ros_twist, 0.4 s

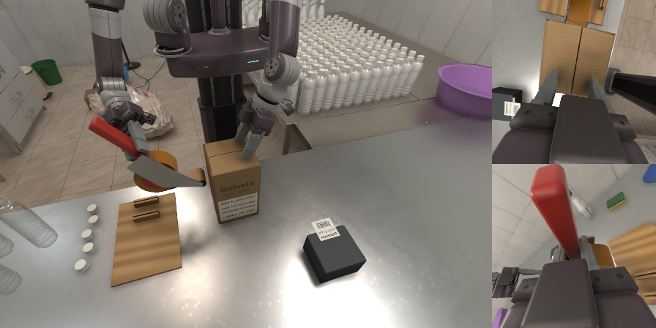R 476 -322 312, 92 22 -31, 0 -81 -58, 26. L 468 -58 257, 0 -43 -90, -100 0 0, 60. Base. Camera 952 -189 690, -68 19 -71, 28 96 -1

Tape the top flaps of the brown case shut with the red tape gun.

right_twist: {linear: {x: 0.000, y: 0.000, z: 0.000}, angular: {x: 0.00, y: 0.00, z: 0.00}}
right_gripper: {position: 0.000}
left_twist: {linear: {x: -0.001, y: 0.001, z: -0.004}, angular: {x: 0.00, y: 0.00, z: 0.00}}
left_gripper: {position: 0.060}
cmd_vel: {linear: {x: 0.000, y: 0.000}, angular: {z: 0.000}}
